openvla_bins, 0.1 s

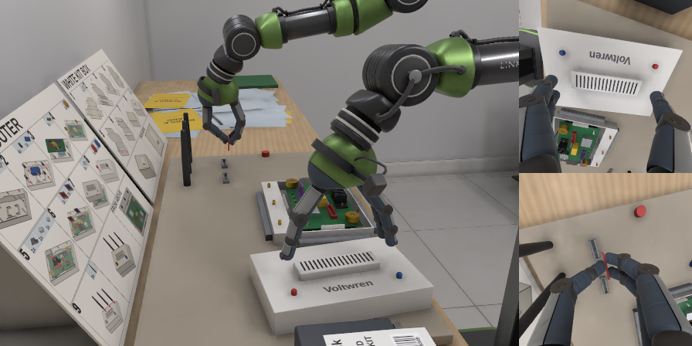R -73 -83 1118, 15 84 53, 99 -12 -9, 0, tips 0 -7 144, 12 7 146, -12 8 146. L 109 94 664, 2 92 38, -96 13 -25, 126, tips 0 75 145, 12 -74 146, -12 -74 146. Base. Camera 435, -1 -93 -38

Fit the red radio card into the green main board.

139 134 113 128 126 127 1 128 128 128 128 128 128 128 128 128 128 128 128 128 128 128 255 128 128 128 128 128 128 128 128 128 128 128 128
